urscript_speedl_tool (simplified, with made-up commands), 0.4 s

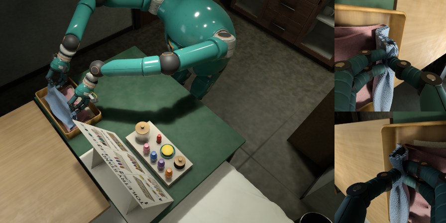R -515 943 814, -49 75 -45, 55 67 50, 2, tips 0 7 142, 12 25 146, -12 25 146. L -382 949 676, -55 74 -39, -51 -66 -55, 2, tips 0 4 144, 12 -15 146, -12 -14 145. Base. Camera 1057, 4 81 58, 100 -5 0

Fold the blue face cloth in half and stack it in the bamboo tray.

right: speedl(in_tool([0.001, 0.046, 0.012, -0.22, 0.00, 0.00]), a=5)
right: rq_move(255)
right: set_thumb([0.000, 0.000, 0.000])
right: set_index([0.000, 0.000, 0.000])
right: set_middle([0.000, 0.000, 0.000])
left: speedl(in_tool([0.005, -0.043, 0.014, 0.22, -0.01, 0.00]), a=5)
left: rq_move(255)
left: set_thumb([0.000, 0.000, 0.000])
left: set_index([0.000, 0.000, 0.000])
left: set_middle([0.000, 0.000, 0.000])
set_base([0.000, 0.000, 0.000])
